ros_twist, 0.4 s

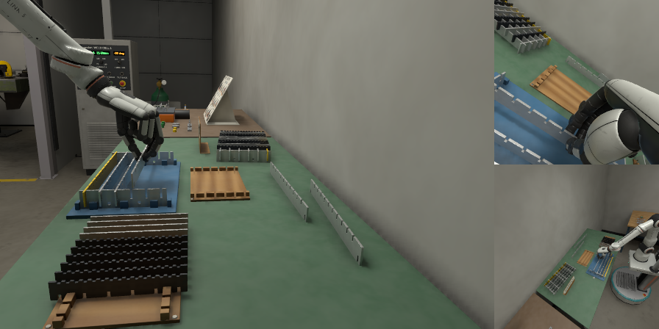R 547 159 97, 7 0 -100, 98 -19 7, 0, tips 21 56 176, 33 76 178, 9 76 177, -14 61 79, -31 59 72. Base. Camera 482 -863 344, 33 91 -26, 94 -34 2

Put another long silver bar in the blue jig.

twist: {linear: {x: -0.007, y: 0.002, z: -0.016}, angular: {x: 0.00, y: 0.00, z: 0.00}}
gripper: {position: 0.000}
thumb: {thumb_x: 0.000, thumb_y: 0.000, thumb_z: 0.000}
index: {index_x: 0.000, index_y: 0.000, index_z: 0.000}
middle: {middle_x: 0.000, middle_y: 0.000, middle_z: 0.000}
ring: {ring_x: 0.000, ring_y: 0.000, ring_z: 0.000}
little: {little_x: 0.000, little_y: 0.000, little_z: 0.000}
cmd_vel: {linear: {x: 0.000, y: 0.000}, angular: {z: 0.000}}
